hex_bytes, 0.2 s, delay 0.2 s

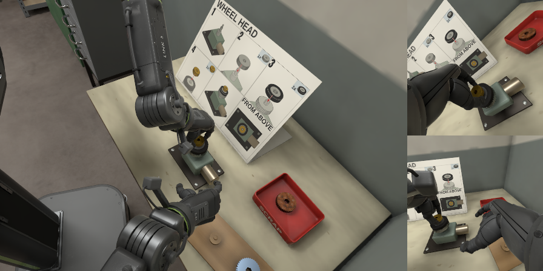R 36 515 223, -9 71 70, 99 0 13, 45, tips 12 -1 105, 13 79 105, 5 36 62, -9 34 55, -18 33 50. L 37 542 356, 0 100 0, -80 0 -59, 14, tips 14 -21 104, 13 -58 105, 5 -37 60, -8 -34 54, -18 -33 48. Base. Camera 1458, 7 82 57, 100 -9 0

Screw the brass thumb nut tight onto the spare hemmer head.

8047FE8028008008006FC8008008008008008008008008008008008008008008007FD7FC8018007F6D06FFF8037DA7EE80D8267F98017FF7ED8018007F27FE8007EE800800800
